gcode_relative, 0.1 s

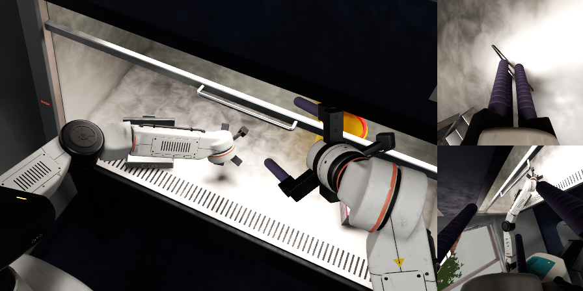R 476 -287 640, 62 53 -58, 33 -85 -42, 116. L 824 -23 16, 55 15 -82, -17 -94 -29, 16. Camera 2 -320 1219, 55 21 -81, 43 -90 6

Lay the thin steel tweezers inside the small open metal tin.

T2 G91 G1 X0.0 Y-0.2 Z1.5 A0.0 B0.0 C-0.2 S9.8
